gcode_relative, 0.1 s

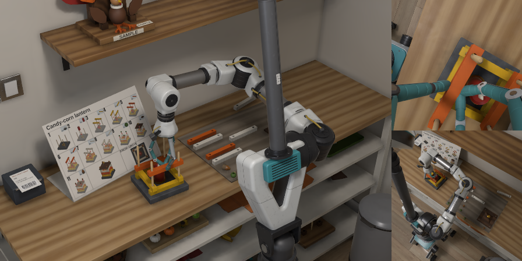R 416 207 129, 0 5 -100, 100 -5 0, 10, tips 0 -16 197, 4 8 196, -3 8 196. Base. Camera -1100 1053 1482, 69 -45 -57, -54 -84 0

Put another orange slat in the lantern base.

G91 G1 X0.4 Y-0.2 Z-10.0 A0.0 B0.0 C0.0 S15.7
M100 (thumb) 0.0 -20.8 9.5
M100 (index) 20.3 14.9 15.0
M100 (middle) -19.8 14.9 14.9
